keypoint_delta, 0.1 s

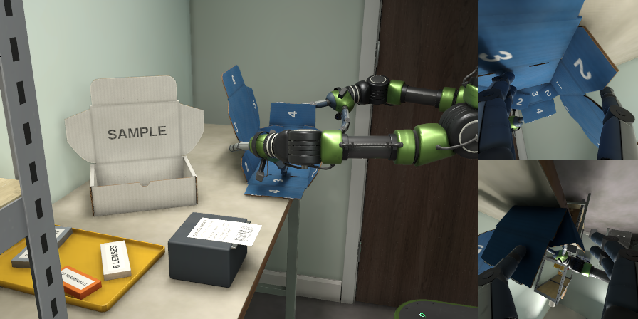R 249 399 1436, -60 50 -62, 80 35 -49, 100, tips 0 -60 145, 12 58 146, -12 58 147. L 53 429 1221, -11 53 84, -94 -34 9, 126, tips 0 76 145, 12 -74 147, -12 -74 147. Base. Camera 1279, 0 33 94, 100 0 0

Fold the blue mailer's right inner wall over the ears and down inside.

R501506484495493510478485496t500500500i500500500m500500500 L506510503499496500495506497t500498501i500484492m500500500 B500500500
